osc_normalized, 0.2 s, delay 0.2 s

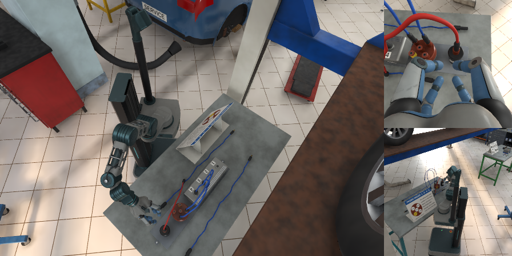R 103 -639 137, 57 -26 -78, -81 -34 -48, 37, tips 0 -28 157, 28 0 158, 0 28 157, -28 0 157. Base. Camera 264 -809 1363, 1 52 -86, 100 6 4

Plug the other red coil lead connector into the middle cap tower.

[0.077, 0.197, 0.181, 0.145, -0.033, -0.035, 0.54, 0.000, 0.000, 0.000, 0.000, 0.000, 0.000, 0.000, 0.000, 0.000, 0.000, 0.000, 0.000, 0.000, 0.000, 0.000]
